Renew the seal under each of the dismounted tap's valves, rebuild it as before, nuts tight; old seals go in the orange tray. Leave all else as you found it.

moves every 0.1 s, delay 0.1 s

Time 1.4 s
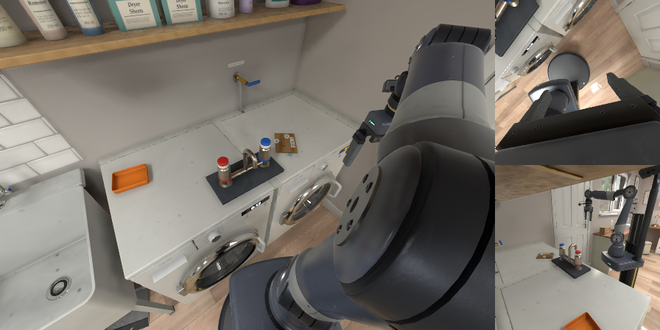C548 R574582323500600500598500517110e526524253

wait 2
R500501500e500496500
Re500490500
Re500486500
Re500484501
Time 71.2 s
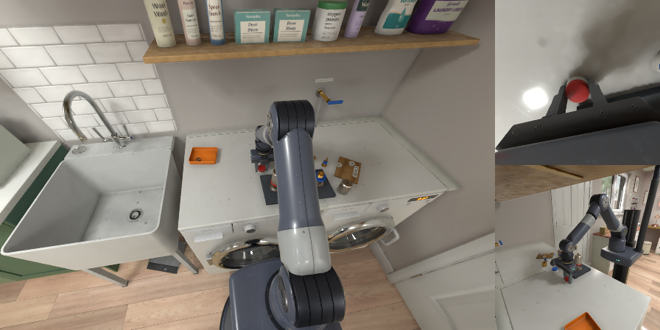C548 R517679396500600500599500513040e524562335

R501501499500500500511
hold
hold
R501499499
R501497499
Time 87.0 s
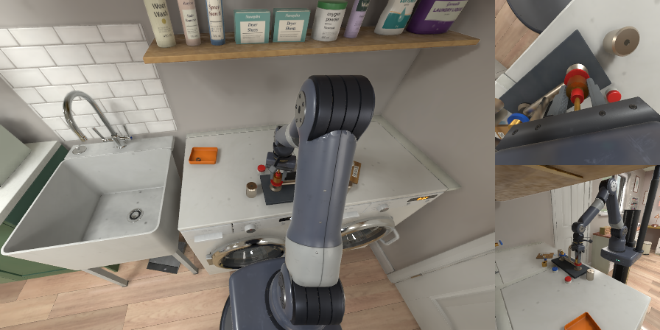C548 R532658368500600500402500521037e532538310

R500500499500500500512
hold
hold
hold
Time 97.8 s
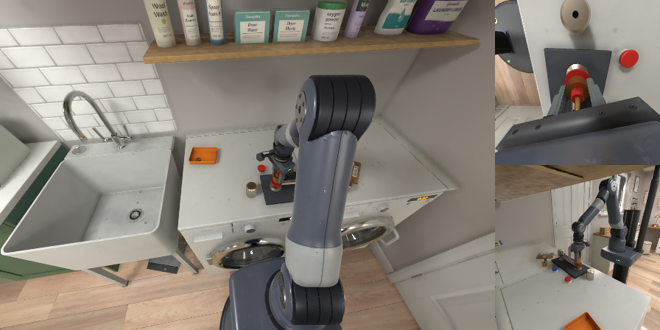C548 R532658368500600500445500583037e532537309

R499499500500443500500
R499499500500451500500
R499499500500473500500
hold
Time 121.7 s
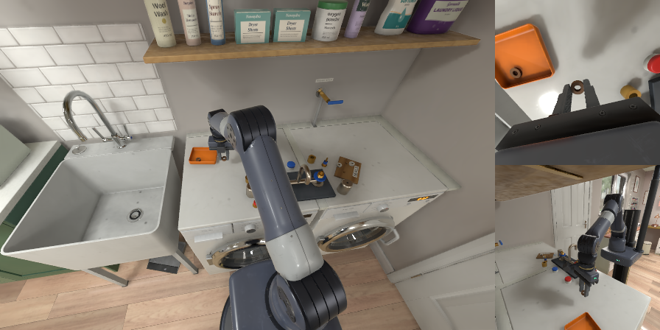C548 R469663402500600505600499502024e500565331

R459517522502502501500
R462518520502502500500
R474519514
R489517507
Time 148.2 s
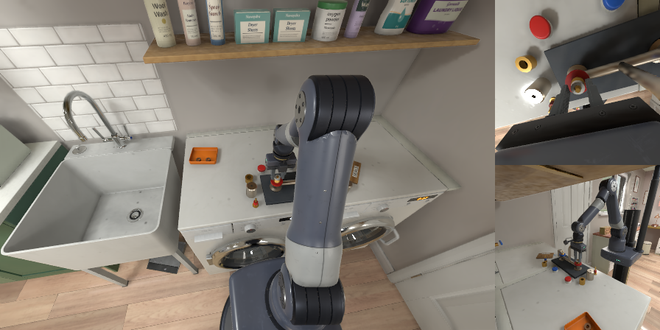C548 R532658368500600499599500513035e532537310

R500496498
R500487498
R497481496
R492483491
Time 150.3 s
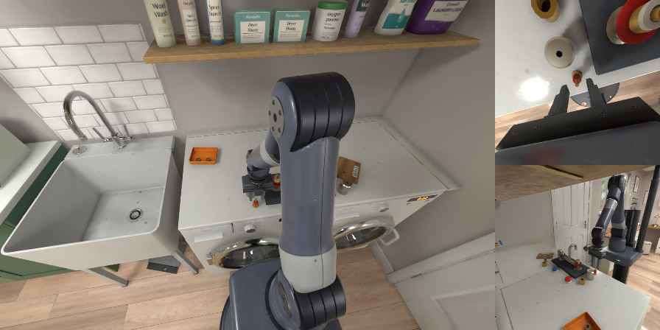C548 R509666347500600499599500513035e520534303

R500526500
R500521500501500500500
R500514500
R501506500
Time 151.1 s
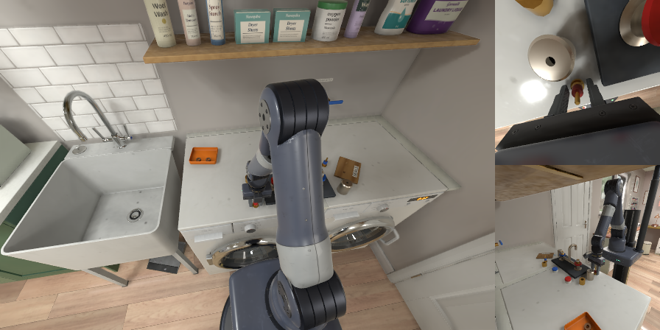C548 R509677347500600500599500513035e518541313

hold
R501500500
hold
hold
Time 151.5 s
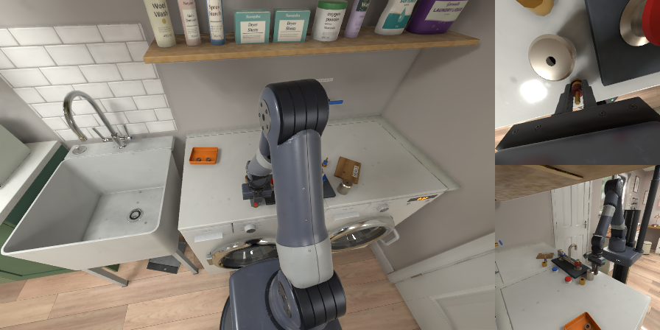C548 R509677347500600500599500513018e517541313

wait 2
R502489501
R505476504
R513467511
R521463517
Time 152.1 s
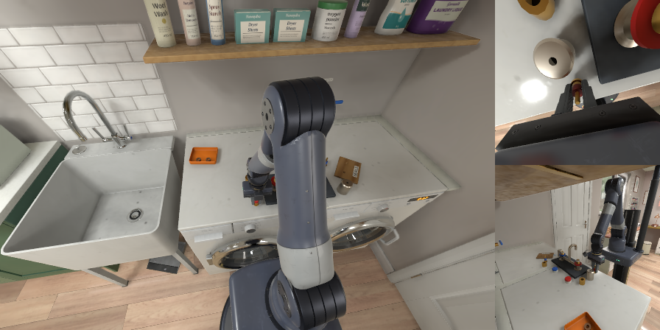C548 R509672348500600500599500513018e519538309

R527463522
R529465524
R530470526
R531474526
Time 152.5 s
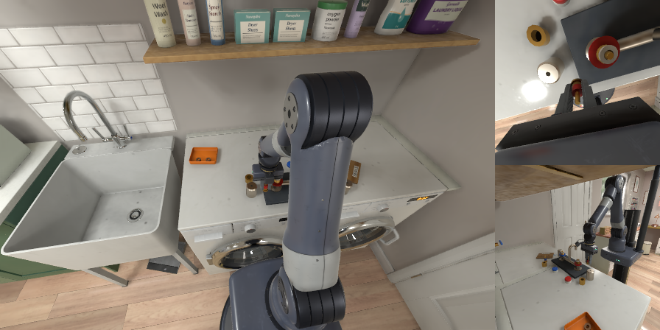C548 R520657357500600500599500513018e527533302

R527484522
R520493517
R510501509
R504504503
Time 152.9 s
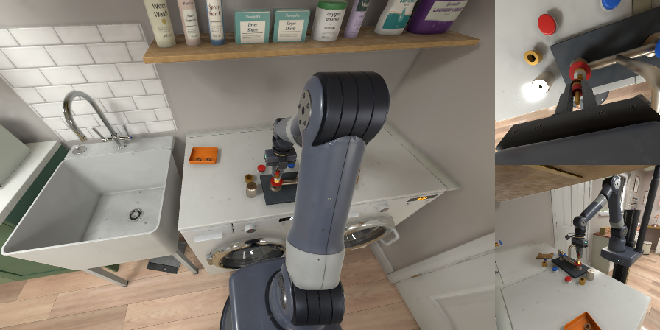C548 R531650367500600500599500513018e531534304

R501504500
hold
hold
hold
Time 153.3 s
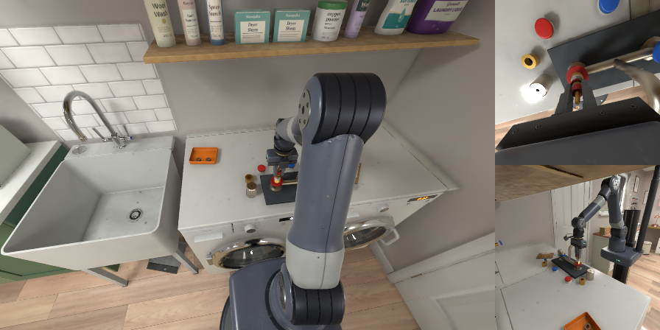C548 R532651367500600500599500513018e532535305

hold
R500500500
R500501500
R500503499
R500504499
R500505499
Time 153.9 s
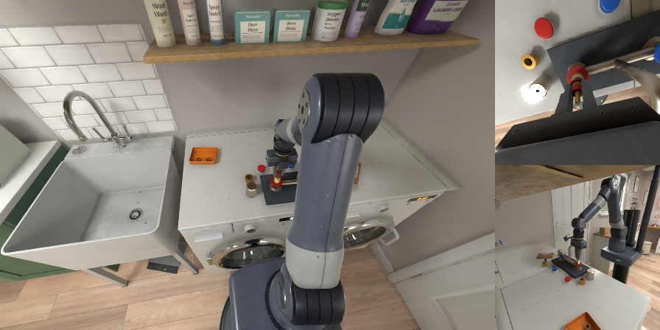C548 R532652367500600500599500513018e532535306

R501505499
R501504499
R500506499
R500507500
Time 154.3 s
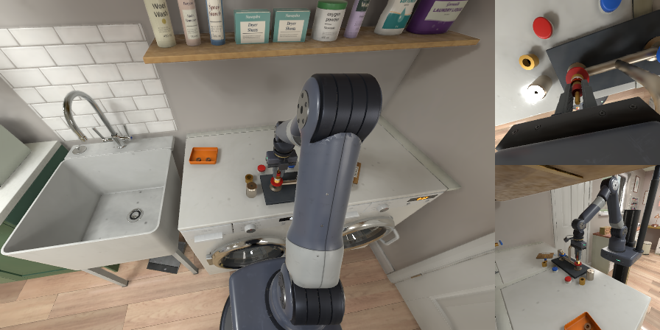C548 R532654368500600500599500513018e532536307

R500507500
R500510500
R500512500
R500500500
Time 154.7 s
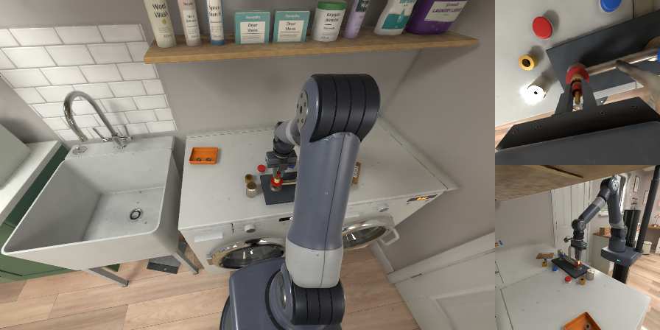C548 R532654368500600500599500513018e532536308

hold
hold
hold
hold
hold
R500499500
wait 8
R500500499500500500511
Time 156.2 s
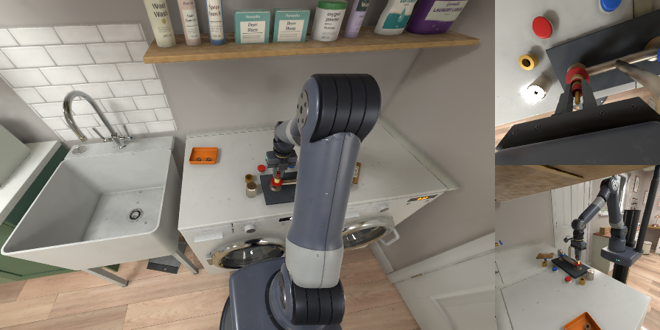C548 R532654368500600500599500513018e532536307

hold
hold
hold
R501493499
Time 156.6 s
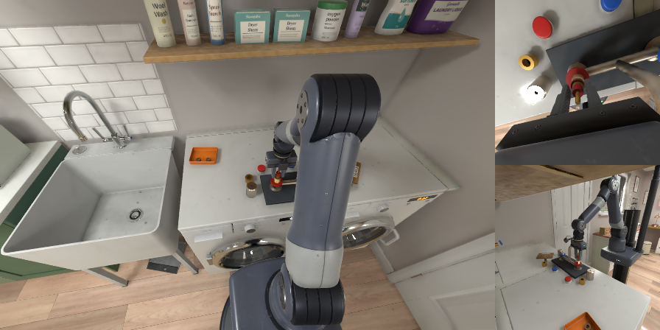C548 R532654367500600500599500513029e532536307

R501482499
R500472500
R498465500
R492469502
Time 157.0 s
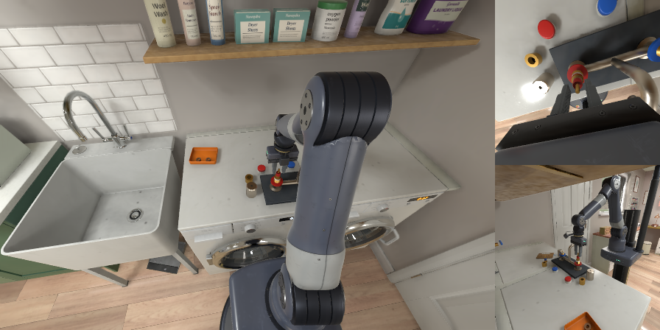C548 R532645368500600500599500513029e532534303

R484482505
R476500510500500500525
R469517514
R466529515
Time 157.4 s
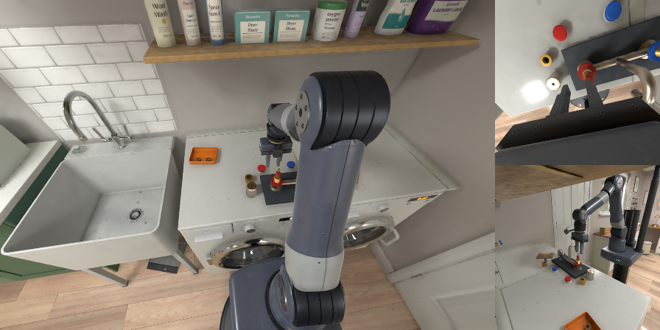C548 R523640371501600500599499513036e529533301

R468535513
R470539512
R471540512
R475537510
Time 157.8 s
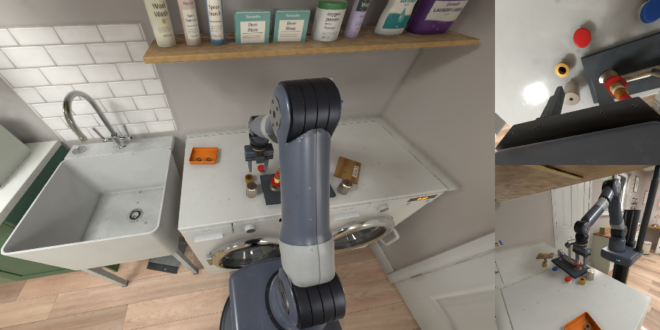C548 R509656377501600499599499513054e522540313

R481532508
R488523505
R495513502
R499506500
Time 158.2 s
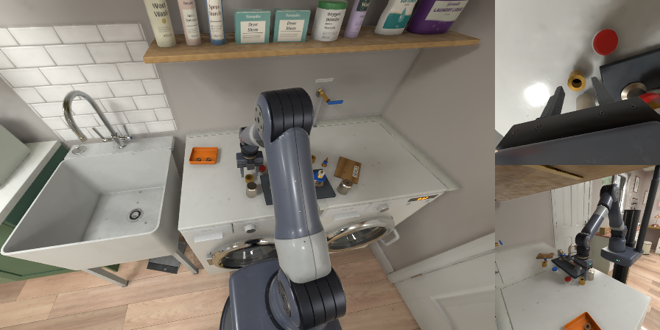C548 R502669380501600500599499513054e516549322

hold
hold
hold
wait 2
R501509499
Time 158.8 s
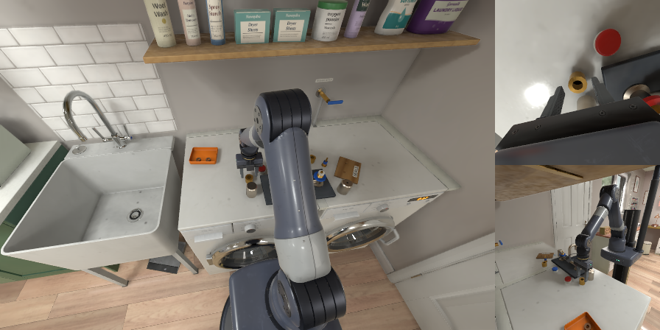C548 R502670380500600500599500513054e516550323

R501517499
R500517499
R500512499
R501506499
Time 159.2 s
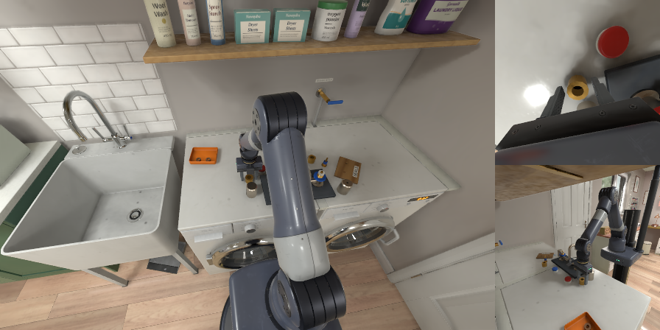C548 R502676380500600500599500513054e515553326

hold
hold
R500499499500499501472
hold
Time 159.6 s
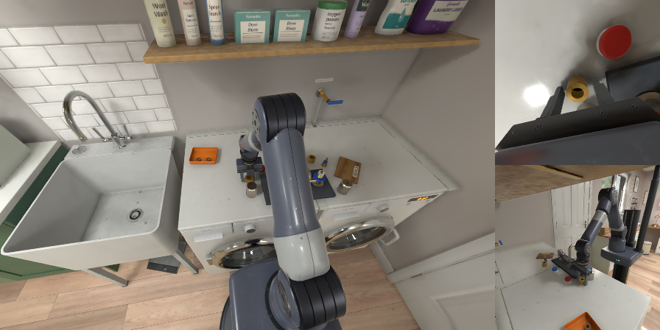C548 R502677380500600500599500513054e515554327

R501499499500500500500
hold
hold
hold
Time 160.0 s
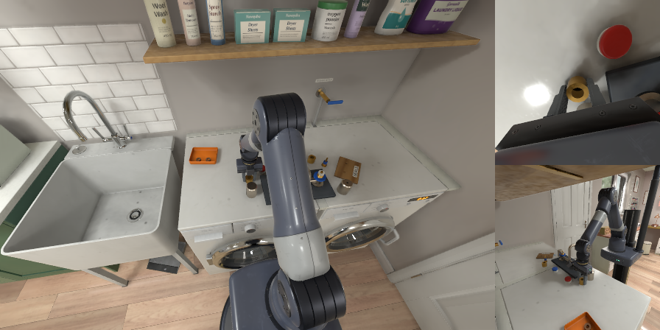C548 R502677380500600500599500513037e515554327

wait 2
R501488499500498500500
R503476499500493500500
R507467497501479500500
R511466494500464500500
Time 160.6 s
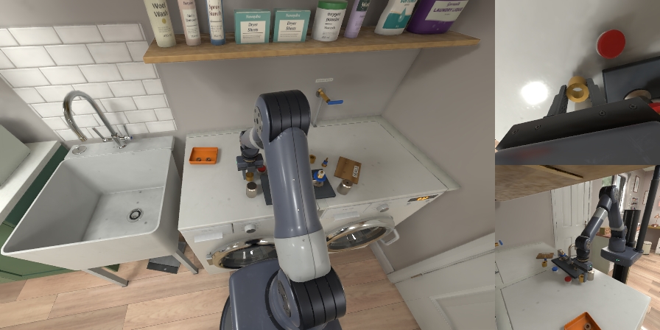C548 R503671380500600500597500522037e516551324

R514468493500456500500
R515472493500453500500
R515474493500452500500
R515475494500452500500
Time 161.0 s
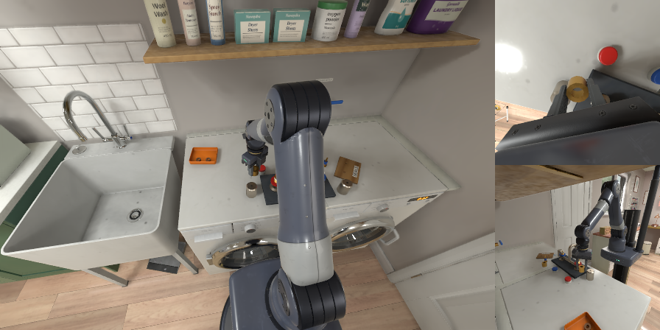C548 R508658377500600500563500578037e520543316

R516476493500452500500
R517477492500451499500
R518477492500451499500
R518479492500452500500
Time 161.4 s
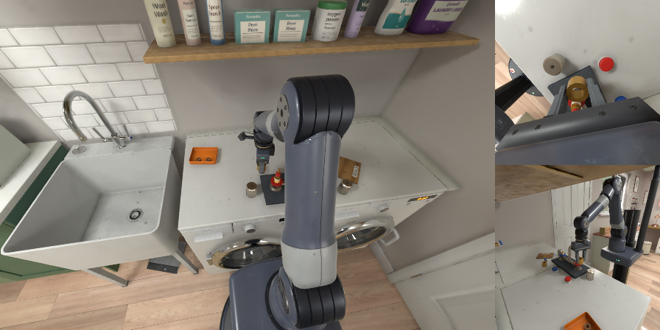C548 R515648375500600500495500600037e524537309

R520480491500451500500
R521482490500452500500
R522484490500451500500
R522487491500453500500
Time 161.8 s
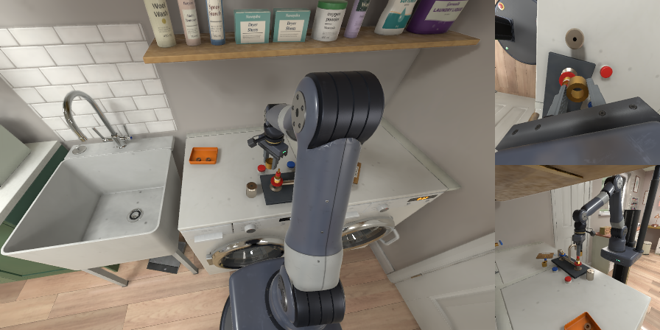C548 R524639371500600500430500571037e528533302

R520492492500460499500
R517498493500468499500
R510503496500482500500
R504505498500493500500
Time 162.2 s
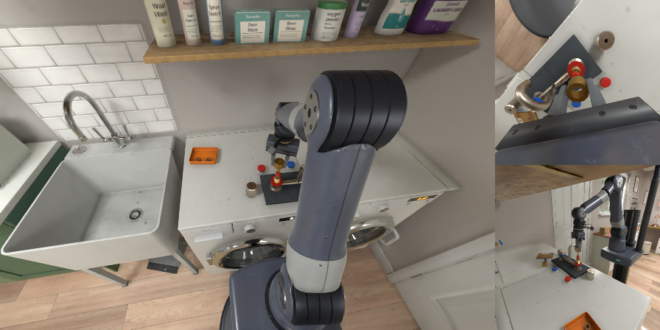C548 R531637368500600500403500524037e531531298

R501504499500498500500
R500501499
hold
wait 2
R500507499
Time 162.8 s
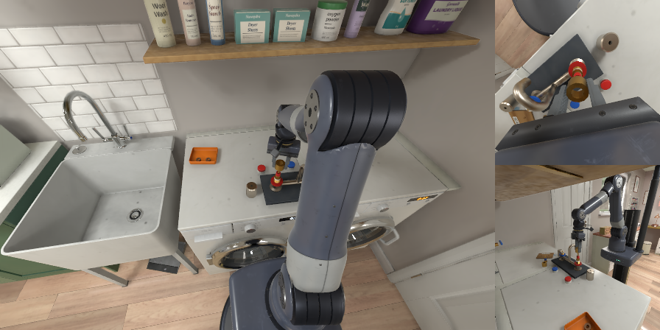C548 R532639368500600500402500521037e532531298

R500515499
R501520500
R501521500
R500520499
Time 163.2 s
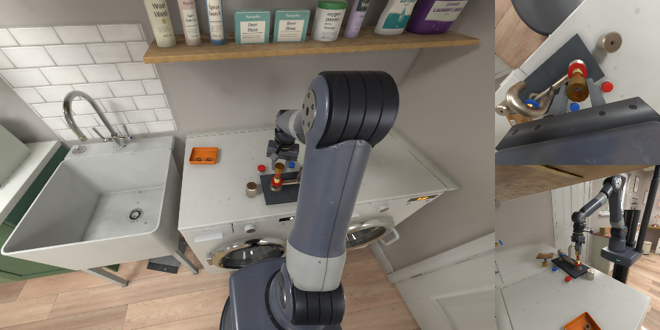C548 R532644368500600500402500521037e532533301

R500519499
R500513500
R501508500
hold
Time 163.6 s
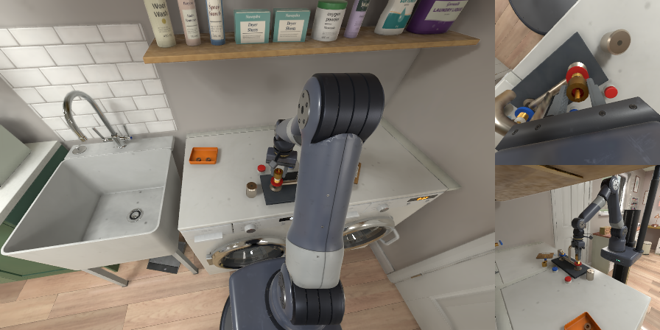C548 R532653367500600500402500521037e532535306

R500500499
hold
hold
R501506499
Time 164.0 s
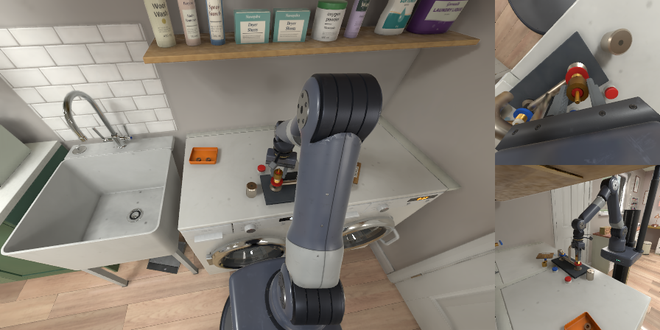C548 R532653367500600500402500521037e532536307

R501512499
R500511500
R500506500
R500502500
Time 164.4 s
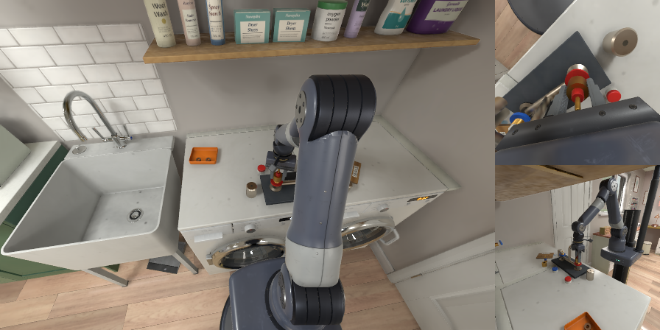C548 R532658367500600499402500521037e532537309

hold
hold
R500500500500523500500
R500500500500546500500
R500500500501555500500
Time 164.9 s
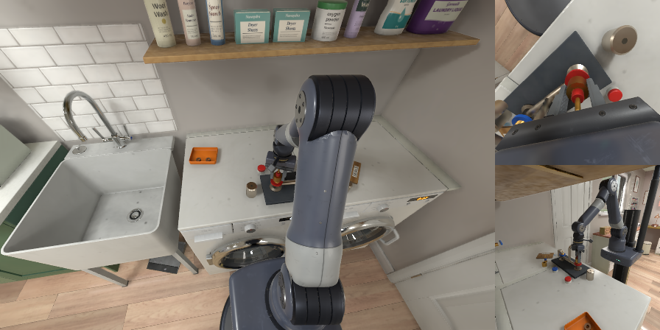C548 R532658367500600500406500534037e532537309

R500500500501556500500
R500500500500556500500
R500500500500555500500
R500500500501555500500
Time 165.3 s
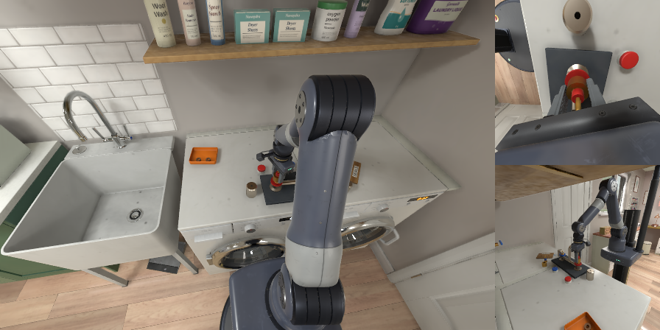C548 R532658367500600500462500593037e532537309

R501500500500556500500
R501500500500556500500
R501500500500555500500
R500500500500555500500
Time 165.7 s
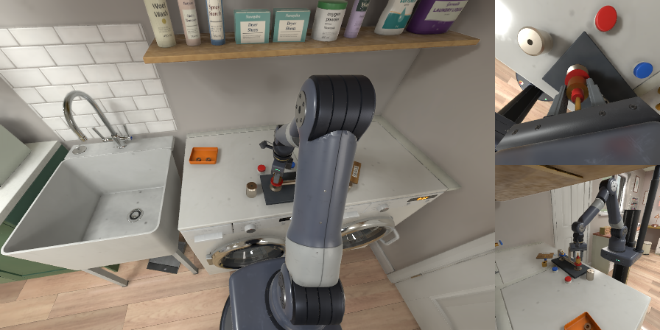C548 R532658368500600500543500590037e532537309

R500500500500556500500
R500500500500556500500
R500500500500556500500
R500500500500556500500
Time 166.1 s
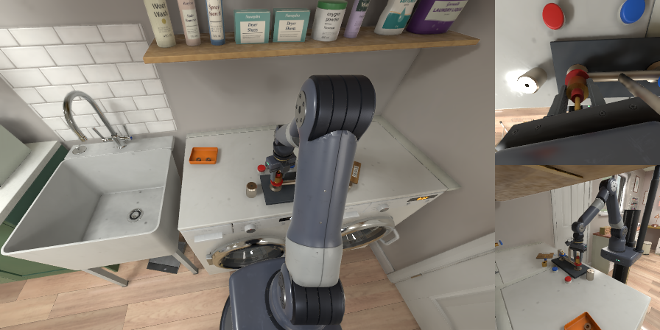C548 R532658368500600500596500529037e532537309

R500500500500555500500
R500500499500556500500
R500500499500555500500
R500500500500555500500
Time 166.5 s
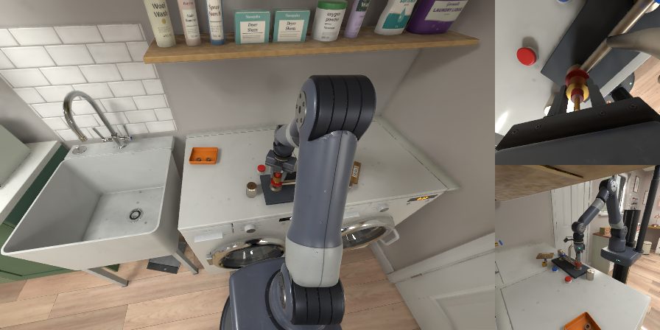C548 R532658368500600500585500448037e532537309

R500500500500555500500
R500500500500556500500
R500500500500556500500
R500500500500556500500
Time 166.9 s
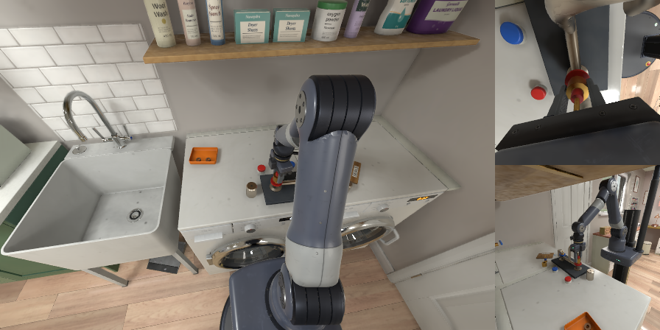C548 R532658368500600500519500402037e532537309

R500500500500556500500
R500500500500556500500
R500500500500555500500
R500500500500555500500
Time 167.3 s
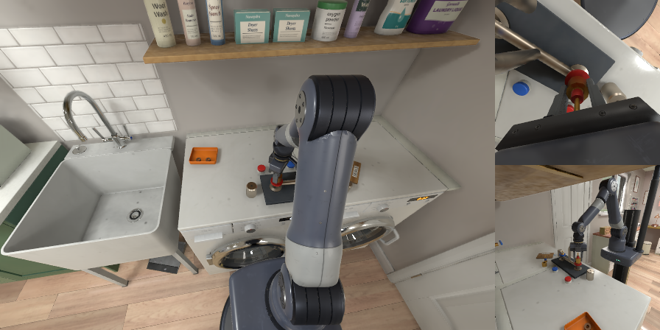C548 R532658367500600500439500421037e532537309

R500500500500552500500
R500500500500533500500
R500500500500512500500
hold
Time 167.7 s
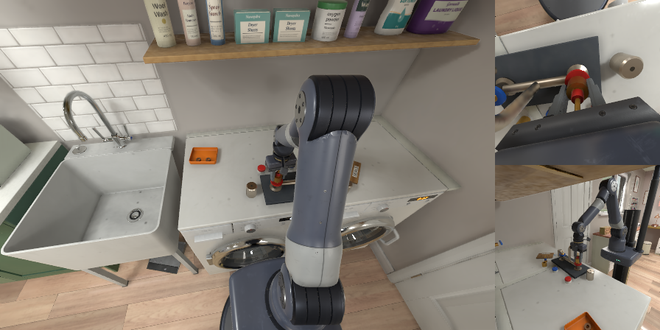C548 R532658367500600500403500477037e532537310

hold
R500500500500500500512
hold
hold
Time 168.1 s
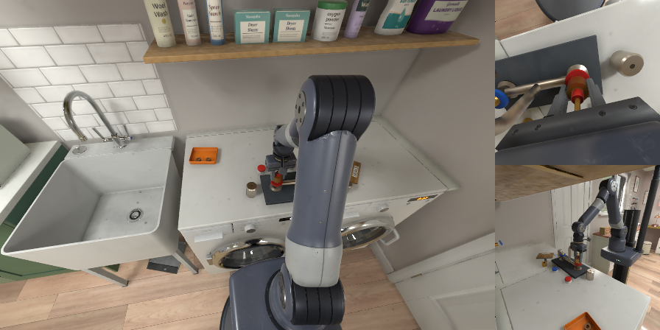C548 R532658367500600500402500480039e532537310

hold
R501499499500495500500
R501499499500476500500
R500500499500455500500
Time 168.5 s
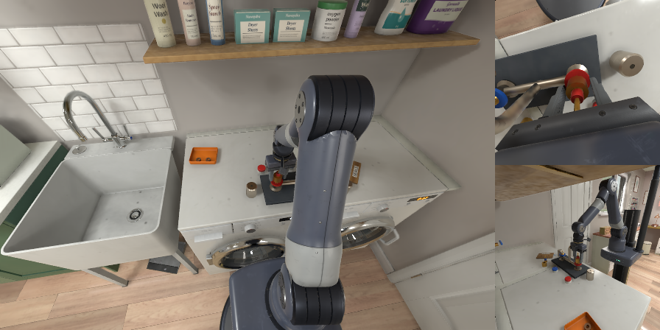C548 R532658367500600500403500477049e532537310

R500500500500445501500
R500500500500443501500
R501499499500444500500
R501499499500444500500
